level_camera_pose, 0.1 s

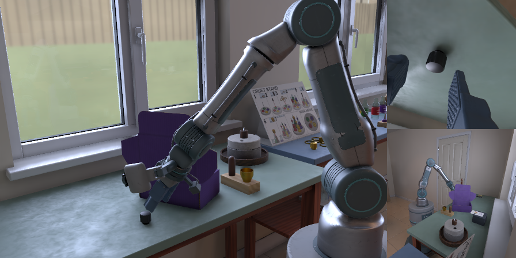R -131 439 921, -51 82 28, -50 -1 -87, 50. Base. Camera 516, -1 24 97, 100 3 0
R467610480449582528450499413050 B500500500

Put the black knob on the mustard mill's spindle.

R466611481450582529450499414050
